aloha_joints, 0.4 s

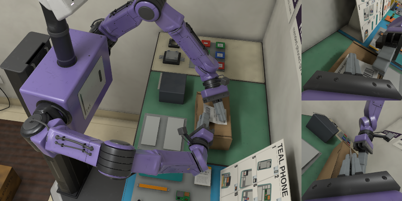R joints 109 14 37 81 -137 65 144, 538 80 116, -6 99 -9, 48 10 87, 8. L joints 140 -5 -3 103 112 -53 61, 604 110 104, 50 -65 -57, -80 -60 -1, 0. Torso joints 736. Base. Camera 567 -673 1107, -20 60 -77, 95 30 0
[2.440, -0.088, -0.059, 1.805, 1.963, -0.922, 1.060, 0.00, 1.899, 0.236, 0.641, 1.414, -2.395, 1.142, 2.517, 0.08, 0.736, 0.000, 0.000, 0.000]

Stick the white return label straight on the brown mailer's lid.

[2.434, -0.091, -0.060, 1.800, 1.958, -0.920, 1.066, 0.00, 1.901, 0.238, 0.641, 1.419, -2.394, 1.141, 2.515, 0.15, 0.736, 0.000, 0.000, 0.000]
